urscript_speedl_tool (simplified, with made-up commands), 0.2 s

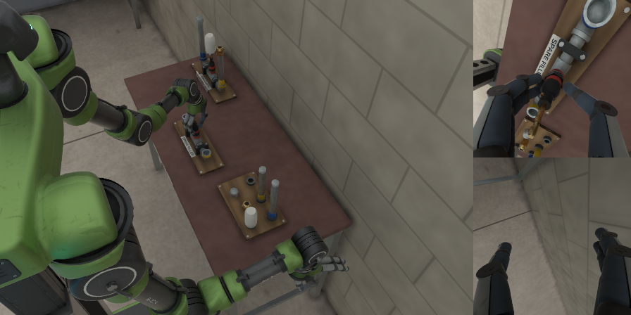R 233 1182 507, 54 83 14, 79 -56 24, 126, tips 0 -75 146, 12 74 147, -12 74 147. L -191 1280 1206, -13 98 -15, 65 20 73, 33, tips 0 26 146, 12 -24 147, -12 -24 147. Base. Camera 2129, -1 78 63, 100 1 0

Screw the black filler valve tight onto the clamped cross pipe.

right: speedl(in_tool([0.000, 0.000, 0.000, 0.00, 0.00, 0.00]), a=5)
right: rq_move(0)
right: set_thumb([0.000, 0.000, 0.000])
right: set_index([0.000, 0.000, 0.000])
right: set_middle([0.000, 0.000, 0.000])
left: speedl(in_tool([-0.001, 0.004, -0.004, -0.01, -0.03, -0.13]), a=5)
left: rq_move(188)
left: set_thumb([0.000, 0.000, 0.000])
left: set_index([0.000, 0.000, 0.000])
left: set_middle([0.000, 0.000, 0.000])
set_base([0.000, 0.000, 0.00])
